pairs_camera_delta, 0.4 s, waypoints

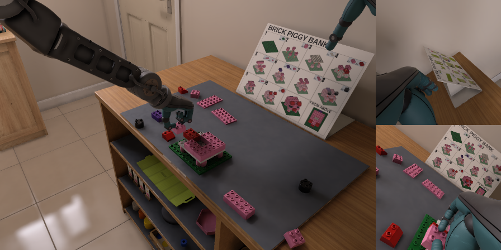R -27 5 898, 5 80 59, 80 -39 46, 8, tips 18 31 107, 18 62 108, 6 45 63, -10 42 56. L 316 -131 538, 1 82 58, -60 -45 66, 96, tips 15 12 123, 21 -106 124, 4 -106 125, -13 -107 122. Base. Camera 614, -1 -82 -58

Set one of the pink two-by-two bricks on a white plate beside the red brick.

R: position x=+18 y=+17 z=-10 rotation rx=+0.0 ry=+0.2 rz=+0.4 grip=-8 thumb thumb_x=+0 thumb_y=+4 thumb_z=-2 index index_x=+1 index_y=-5 index_z=-2 middle middle_x=+0 middle_y=+0 middle_z=+0 ring ring_x=+0 ring_y=+0 ring_z=+0 | L: position x=+0 y=+0 z=+0 | base forward=+0 left=+0 turn_left=+0.0
